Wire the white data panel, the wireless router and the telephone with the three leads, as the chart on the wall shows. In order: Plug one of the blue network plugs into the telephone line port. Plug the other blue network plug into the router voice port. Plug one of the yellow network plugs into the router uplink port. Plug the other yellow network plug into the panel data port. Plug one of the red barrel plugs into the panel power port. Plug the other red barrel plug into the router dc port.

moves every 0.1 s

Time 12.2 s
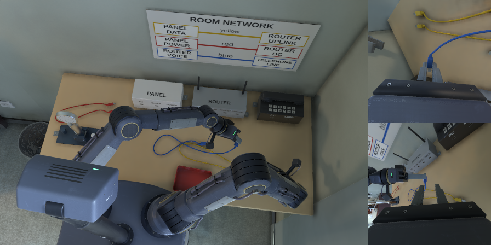C567 R572825351466559573575564484029e545727310 L557841373561578486433560544012e452762361

L516494496487488491500
L514494496487488492500
L512494497489490493500
L510495497491493494500
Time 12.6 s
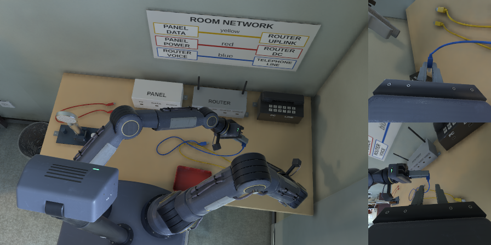C567 R572825351466559573575564484029e545727310 L564838372571568484435573522012e452766364

L510495497493495496500
L506496498
L502498498499499499500
hold
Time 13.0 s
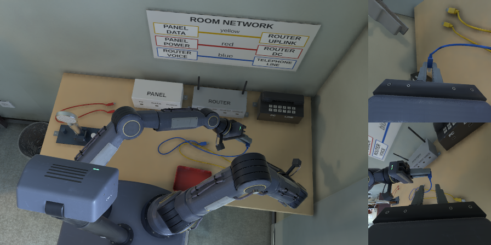C567 R572825351466559573575564484029e545727310 L567838371574565483437576514012e453768364

hold
hold
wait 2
R495505506
R491512515
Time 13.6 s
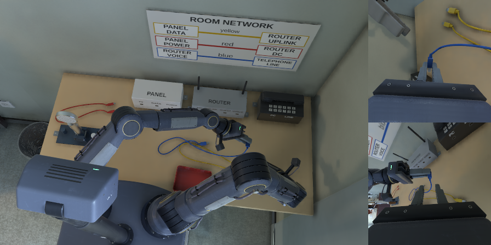C567 R570826353466559573575564484029e545727310 L567838371575564483437576514012e453768364

R488518523500500501500
R488521525
R488520524
R489517521
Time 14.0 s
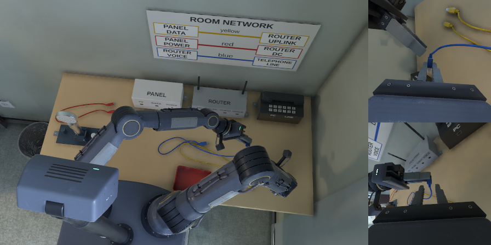C567 R566835363465558573574565484029e548731316 L567838371575564483437576514012e453768364

R490513517
R493509512
R496505506
hold
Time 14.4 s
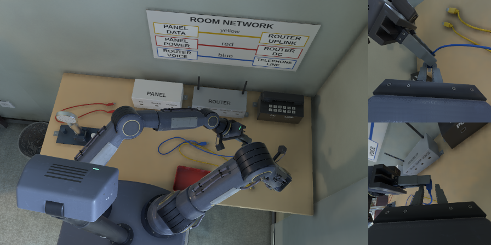C567 R564839367465558573574565484029e550734320 L567838371575564483437576514012e453768364

hold
R499498499500500500471
hold
hold
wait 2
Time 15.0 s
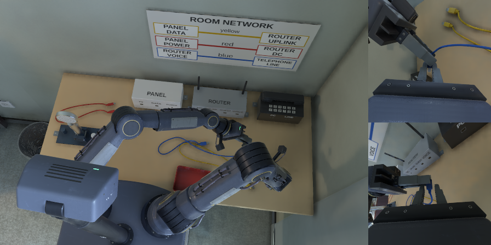C567 R564838367465558573574565484019e549734320 L567838371575564483437576514012e453768364

hold
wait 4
L499499499500500500517
hold
hold
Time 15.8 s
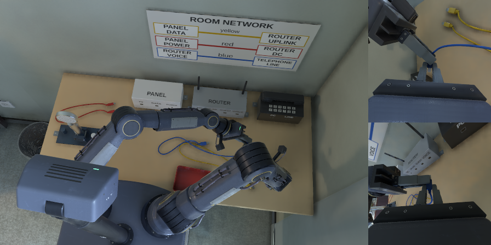C567 R564838367465558573574565484013e550734320 L567838371575565483437576514020e453768364

hold
hold
hold
L494494500
L484486502
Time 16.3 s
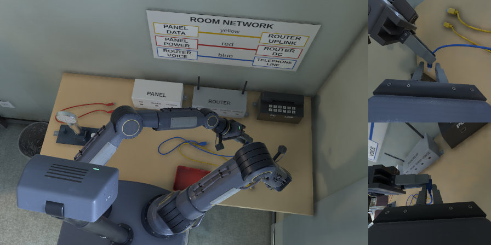C567 R564838367465558573574565484013e550734320 L565836371574565483437576514029e452768364

L474476505
L468468506
R504499500500500497500 L468464505
R515500502500500494500 L470464505
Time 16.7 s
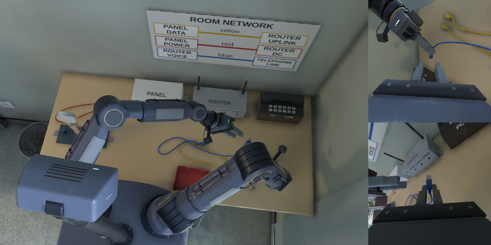C567 R565838368466559573576563484013e549734320 L553824374575564483437577514029e441755367

R526501505500500489500 L474469504
R534504510499499485500 L479474504
R539506515499499483500 L487484502
R545509519498499482500 L494492501
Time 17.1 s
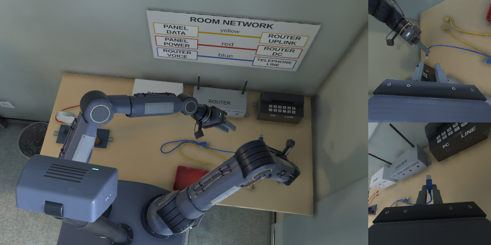C567 R580841373478566572588546484013e550736322 L546815376575564483437576514029e432747367

R548512522498499482500 L498498499
R547513523497499482500
R546515524497499482500
R545518525496498481500
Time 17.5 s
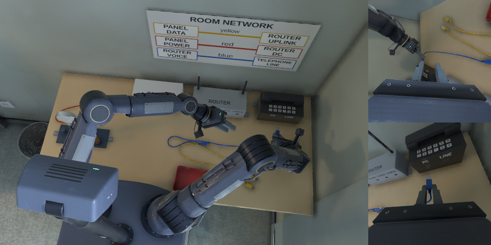C567 R600847383494573568596522485013e554743328 L546815376575565483437576514029e432747367

R540520525496498482500
R533520523496498484500
R523520519497499487500
R514519516498500492500
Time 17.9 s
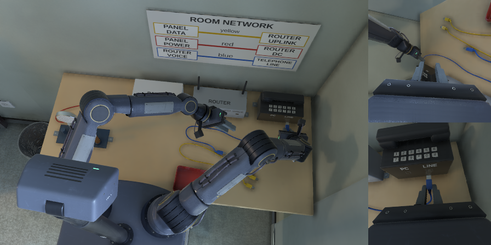C567 R613856392507576564599502487013e557753336 L546815376574565483437576514029e432746367

R507513510
R502505504500500499500
hold
hold
hold
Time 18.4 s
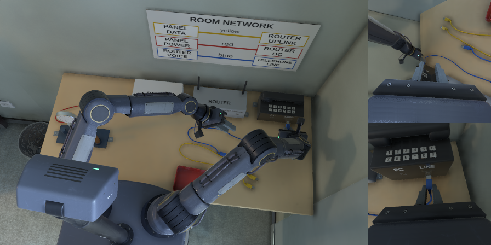C567 R614859394508576564599500487013e558757338 L546815376574565483437576514029e432746367

hold
R499499500
R500499502
R500498504499499500500
R499498505
